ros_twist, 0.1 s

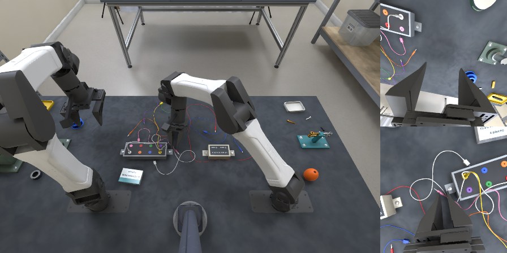R 255 60 23, -51 9 -86, 12 99 3, 16. L 298 360 114, 0 -5 -100, -4 100 -5, 75. Head 0 54. Camera -87 0 635, 58 0 -81, 0 -100 0

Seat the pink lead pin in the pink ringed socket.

right_twist: {linear: {x: -0.031, y: -0.017, z: -0.013}, angular: {x: -0.01, y: -0.50, z: 0.92}}
right_gripper: {position: 0.016}
left_twist: {linear: {x: 0.000, y: 0.000, z: 0.000}, angular: {x: 0.00, y: 0.00, z: 0.00}}
left_gripper: {position: 0.075}
head: {pan: 0.00, tilt: 0.00}
